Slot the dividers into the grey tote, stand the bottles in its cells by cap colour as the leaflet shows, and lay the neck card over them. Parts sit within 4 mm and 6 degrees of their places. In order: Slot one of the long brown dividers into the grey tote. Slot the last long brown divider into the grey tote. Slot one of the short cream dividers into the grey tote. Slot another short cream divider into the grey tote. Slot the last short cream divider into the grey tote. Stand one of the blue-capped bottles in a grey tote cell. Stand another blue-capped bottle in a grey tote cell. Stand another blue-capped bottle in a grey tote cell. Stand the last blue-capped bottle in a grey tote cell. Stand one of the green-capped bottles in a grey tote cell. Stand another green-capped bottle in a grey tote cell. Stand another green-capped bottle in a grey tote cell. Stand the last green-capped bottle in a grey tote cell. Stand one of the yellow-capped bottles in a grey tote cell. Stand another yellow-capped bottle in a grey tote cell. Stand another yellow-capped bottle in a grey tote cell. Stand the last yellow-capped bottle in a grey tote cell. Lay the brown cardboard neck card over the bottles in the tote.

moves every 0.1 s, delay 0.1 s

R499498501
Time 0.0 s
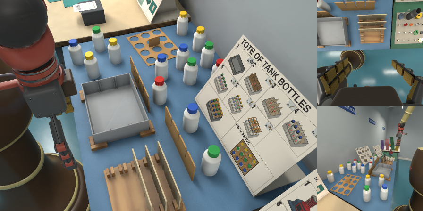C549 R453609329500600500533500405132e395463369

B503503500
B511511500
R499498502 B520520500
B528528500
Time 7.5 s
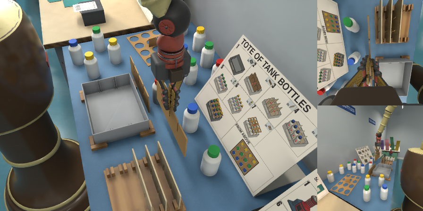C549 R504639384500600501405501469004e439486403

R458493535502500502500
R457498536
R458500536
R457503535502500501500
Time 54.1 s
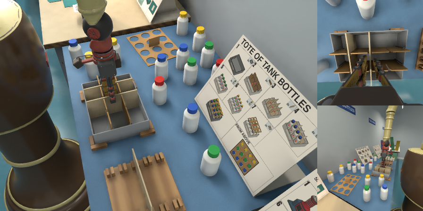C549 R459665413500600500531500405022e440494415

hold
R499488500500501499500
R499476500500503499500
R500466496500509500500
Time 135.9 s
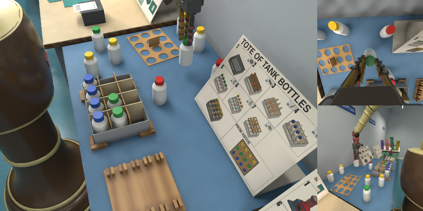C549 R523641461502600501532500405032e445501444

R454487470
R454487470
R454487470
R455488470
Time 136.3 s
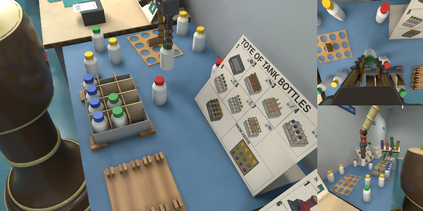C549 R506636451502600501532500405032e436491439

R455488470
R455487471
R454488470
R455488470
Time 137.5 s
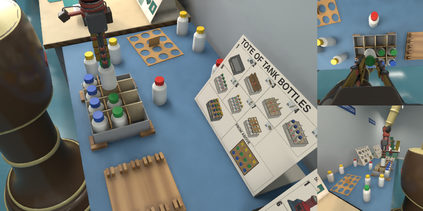C549 R457631420500600500531500405032e406471423

R499499500
hold
hold
hold
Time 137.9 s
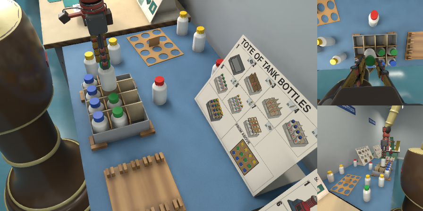C549 R456631420500600500531500405032e406471423

hold
hold
hold
R499499500
R499499501
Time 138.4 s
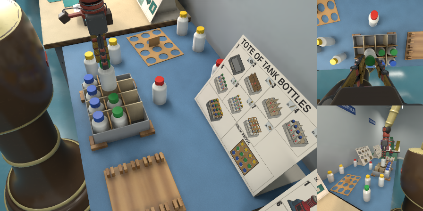C549 R457631420500600500531500405032e406471423

hold
hold
hold
R499503500
R499508500499499499500
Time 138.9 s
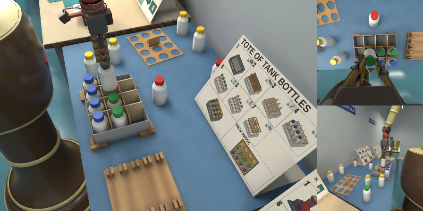C549 R457632420500600500531500405032e406472424

R499510500
R499509500e512505501
R499509500500500499500e512506500
R500509500e510508500
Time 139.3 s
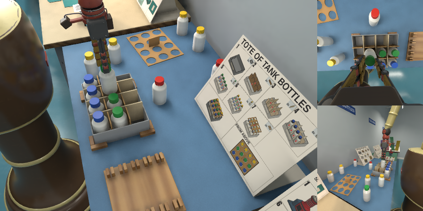C549 R457637420501600499532499405032e410474424

R499510500e508509500
R499509499e509508500
R498509499e510507500
R499510500
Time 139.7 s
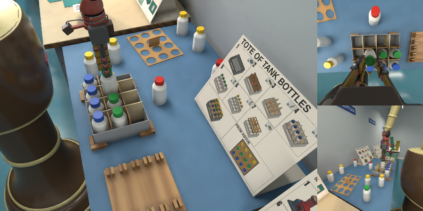C549 R457642420502600499532499405032e414477423

R499515500
R498520500
R498524500
R499523500
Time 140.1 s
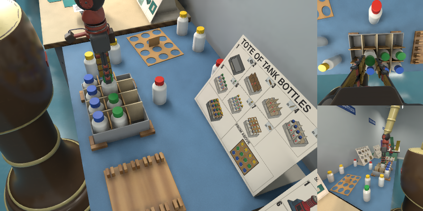C549 R457650420501600499532499405032e420483423

R499518500
R498512500500500499514
R499506500
R499503500
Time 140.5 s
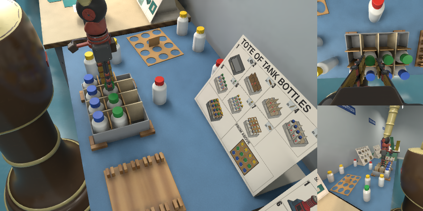C549 R457657420502600499532499405032e424488423

hold
R499499500
hold
hold
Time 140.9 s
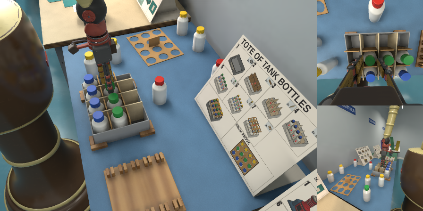C549 R457657420502600499532499405046e424489423

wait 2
R499487500
R498477504
R494474519
R488478536500500501505
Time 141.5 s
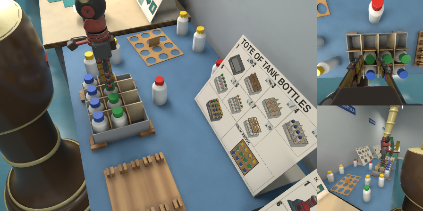C549 R456652422502600499532499405046e419483425

R485485548
R484492552500500501504
R483497553
R483498553502500500505
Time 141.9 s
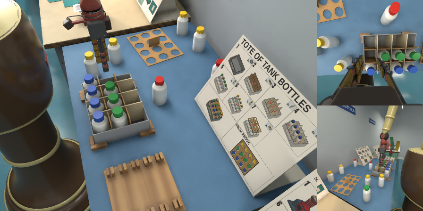C549 R451646442502600498532497405046e414480438

R483499553
R483500552502500501500
R483501552
R483501553502500501504
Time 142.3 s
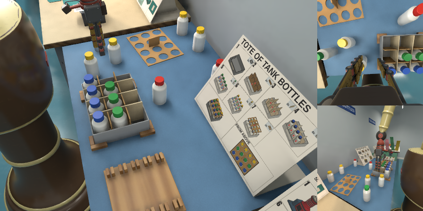C549 R445646461502600498532498405050e411480448

R483501553
R483501552
R484500552
R483500552
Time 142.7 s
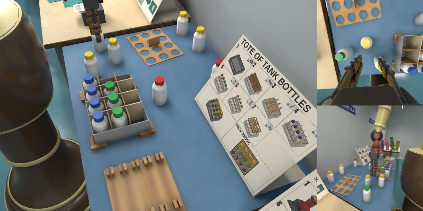C549 R438647487502600499531498405054e406482465

R484500550
R485501546
R488500535502500502500
R492499524
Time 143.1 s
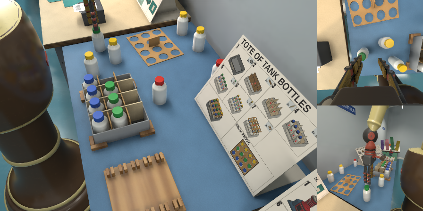C549 R433648508501600499532498405054e402485475

R496499511
R498499503
hold
hold
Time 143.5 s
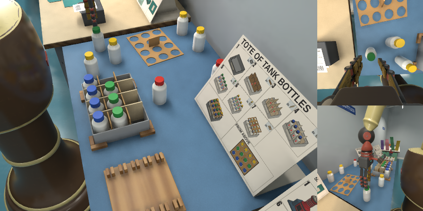C549 R431648512500600500532500405054e402485477

hold
R501505499
R501511497
R501515496500499500500
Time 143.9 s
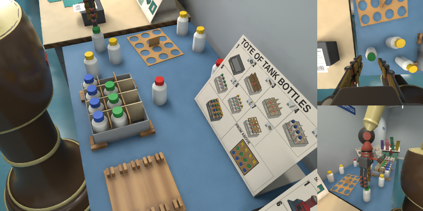C549 R432649513500600500532500405054e402486477

R501515497500499499471
R500514498
R499512499
R500506499
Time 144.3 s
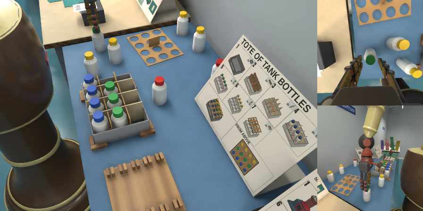C549 R432656512500600500532500405053e405491480

hold
hold
hold
hold
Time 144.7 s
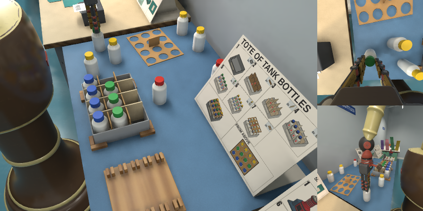C549 R432658512501600500532500405032e406493481

R499499499500500500492
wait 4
R500498498
hold
hold
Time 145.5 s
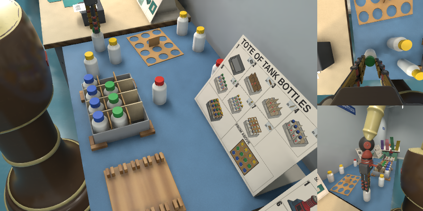C549 R432658512500600500532500405032e406493481

hold
R499487498
R499474498
R501460495
R502452490
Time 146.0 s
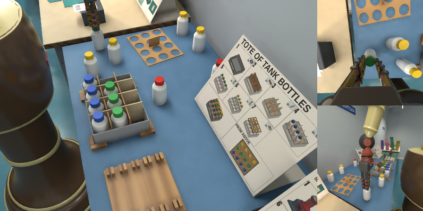C549 R432652511501600500532500405032e402485476

R505451481
R508455472
R510463461e491477465
R512471454e492483466
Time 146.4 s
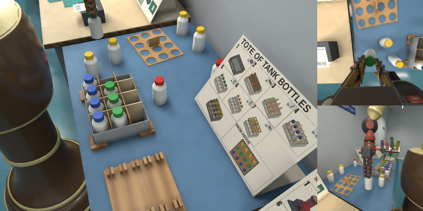C549 R435632502501600501532501405032e396472461

R513481449
R514487448
R515493446
R515496446
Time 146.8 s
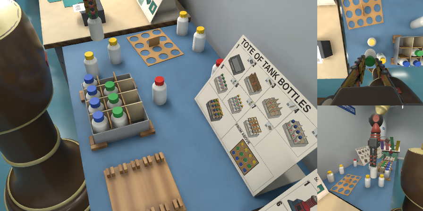C549 R440625481500600502532501405032e394467448

R514498445
R514499445
R514500445
R514502445
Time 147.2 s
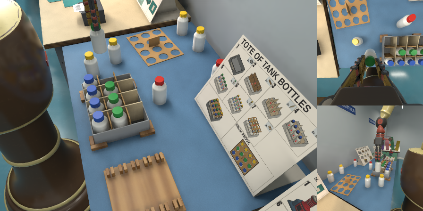C549 R446625459500600502532502405032e396466438

R514506448
R512510453
R508513466
R504513480
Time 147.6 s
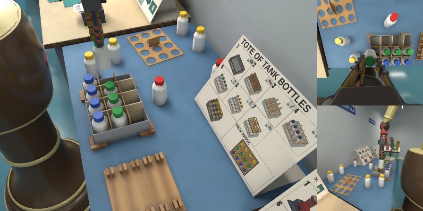C549 R450627440500600502532502405032e400467432

R501509491
hold
hold
R499499500
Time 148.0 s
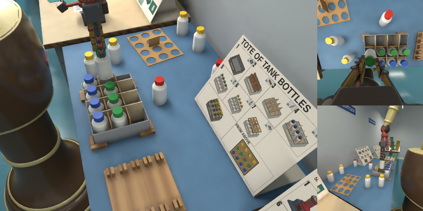C549 R452631435500600500532500405032e403470431

hold
R500499499
hold
hold
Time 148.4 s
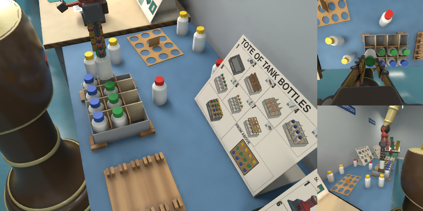C549 R452632435500600500532500405032e404470431

R500503499500501500500
R501507498
R500510499501500499500
R500510499502500499500
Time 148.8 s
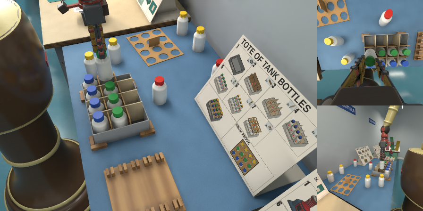C549 R452634435500600500531500405032e406472430

R499510499
R499509499
R498509500
R499509500
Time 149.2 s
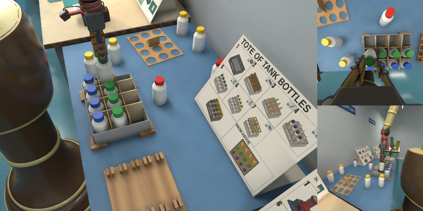C549 R452638435501600502531502405032e409474430

R499510500
R499511499
R499515499
R499519499
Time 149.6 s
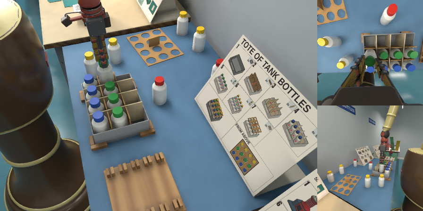C549 R452643435501600502531501405032e413478431

R498523500
R499523500500500499500
R499519500
R498513499500500499515
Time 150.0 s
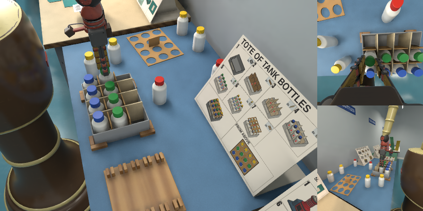C549 R452654435501600502531501405032e421486431

R499506499500500499513
R499502500
R499500500
hold
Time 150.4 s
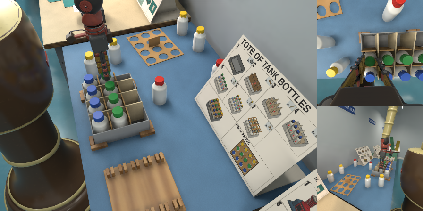C549 R452657435502600502531501405033e422488431

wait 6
R499499500
hold
hold
hold
R498487500
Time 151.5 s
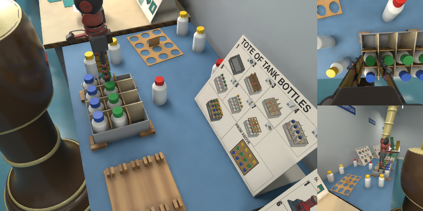C549 R452657435502600502531501405045e422488431

R496477503500500500504
R488474517
R477480531500500501508e479484519
R470488541e480491526
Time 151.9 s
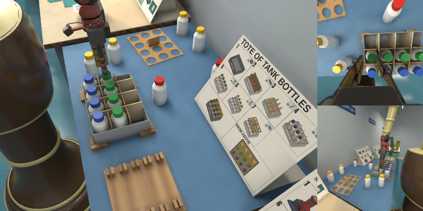C549 R449649440502600501531501405045e414480436

R468495544499500501509e483496529
R469499543e486500530
R471501540e488501526
R477500531501500501500e492501520
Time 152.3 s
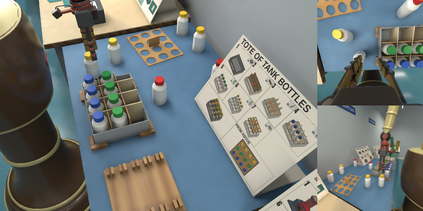C549 R436648458501600499531499405054e407479448

R483500520e495501514
R491500510
hold
hold
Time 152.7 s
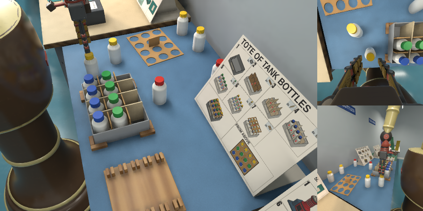C549 R431648466501600499531499405054e405479452

hold
R499499500
hold
hold
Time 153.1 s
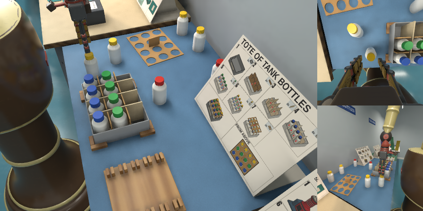C549 R431648466500600500531500405054e405479452

hold
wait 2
R500498498
hold
hold
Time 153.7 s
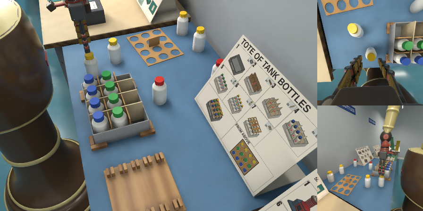C549 R431648466500600500531500405054e405479452

hold
R500505497
R501512496
R501516496
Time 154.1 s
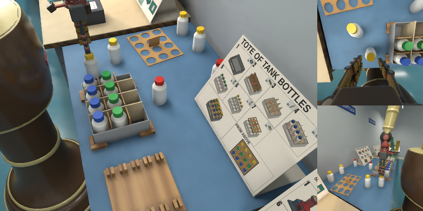C549 R431651466500600500531500405054e407481452

R501515497500500500470
R500513498
R499511498
R498507498
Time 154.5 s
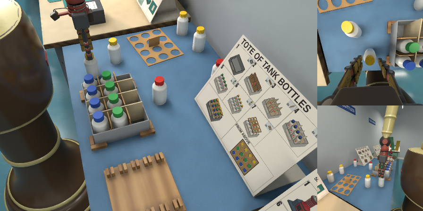C549 R432658465500600500531500405054e412487454

hold
hold
hold
hold
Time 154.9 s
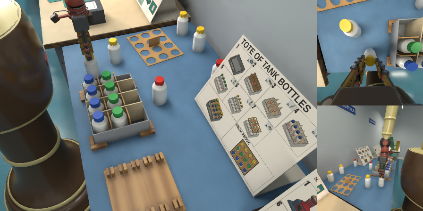C549 R431658465500600500531500405033e412487454

hold
R500487499
R500474498
R501460496
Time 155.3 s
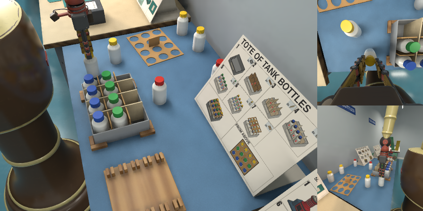C549 R432653465501600500531500405032e409483453

R503452493
R509448487
R514451479
R521458471
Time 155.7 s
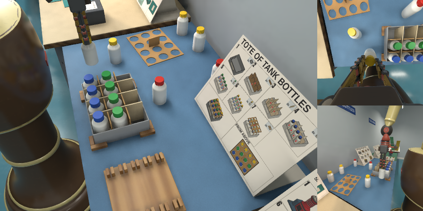C549 R435633460501600501532501405032e397468443

R526466465
R529475460
R531482456
R532489454
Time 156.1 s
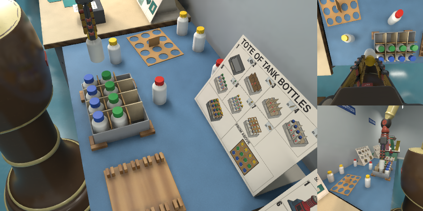C549 R447622444500600501532501405032e394463433

R532494454
R532496453
R532497453
R532498454
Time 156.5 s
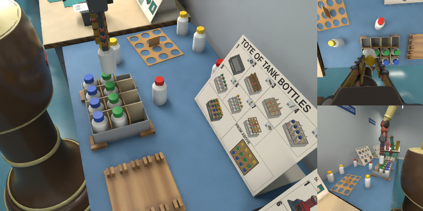C549 R459620427500600501532501405032e400464428

R533500454
R532503454
R531507455
R529513459
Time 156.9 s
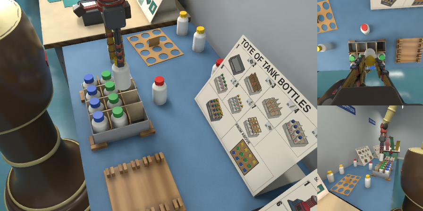C549 R474622406500600501531501405032e412470417

R525519465
R515522478
R506519490
R500511497
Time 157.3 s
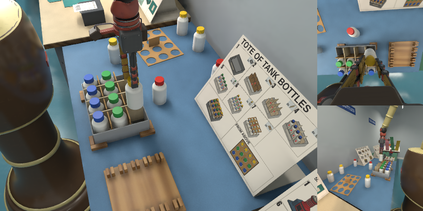C549 R482631395500600501531501405032e421477411

hold
hold
hold
hold
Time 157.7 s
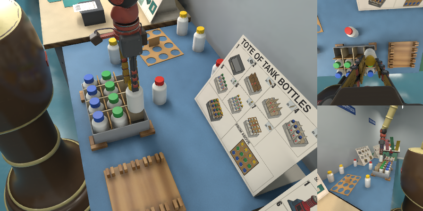C549 R481631395500600500531500405032e422478410

hold
hold
R498499502
R498498503
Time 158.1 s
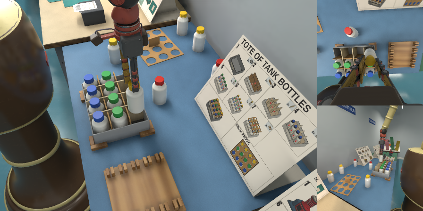C549 R482632395500600500531500405032e422478410

R498498502
hold
hold
R499503501
R499507502499500499500
